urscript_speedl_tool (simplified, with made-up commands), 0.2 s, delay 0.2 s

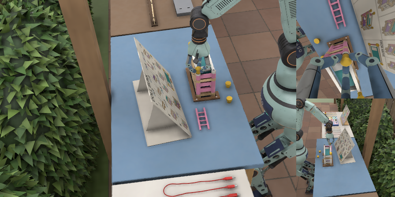R 123 983 1126, -1 100 0, -73 -1 69, 20, tips 0 -17 146, 17 8 147, -15 9 146. Base. Camera 1164, -7 71 70, 100 10 0

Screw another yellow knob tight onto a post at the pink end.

speedl(in_tool([0.000, 0.000, -0.004, 0.00, 0.00, 0.09]), a=5)
rq_move(247)
set_thumb([0.000, 0.000, 0.000])
set_index([-0.003, 0.009, -0.002])
set_middle([-0.003, -0.006, -0.002])
set_base([0.000, 0.000, 0.00])
